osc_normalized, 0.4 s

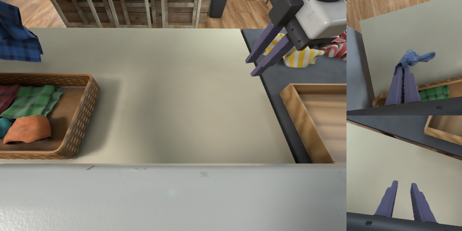R 426 -209 905, 21 0 -98, -96 -17 -21, 30. L 557 514 1003, 29 1 -96, -11 -99 -4, 3. Base. Head 0 60. Camera 137 0 1146, 50 0 -87, 0 -100 0

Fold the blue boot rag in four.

[0.000, 0.000, 0.000, 0.000, 0.000, 0.000, 0.53, -0.058, -0.209, 0.357, 0.084, -0.122, -0.281, 0.91, 0.000, 0.000, 0.000, 0.000, 0.000]
